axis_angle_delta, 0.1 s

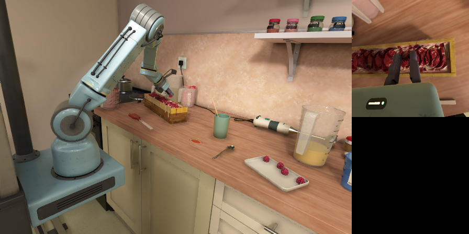R 622 122 1050, 71 -14 -68, -19 -98 1, 20. Base. Camera -147 -660 1269, 69 66 -31, 70 -71 5

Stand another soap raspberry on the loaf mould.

position: 1.4 5.1 0.0; rotation: 0.08 -0.09 0.99 6.0; gripper: 1.5
base: 0.0 0.0 0.0
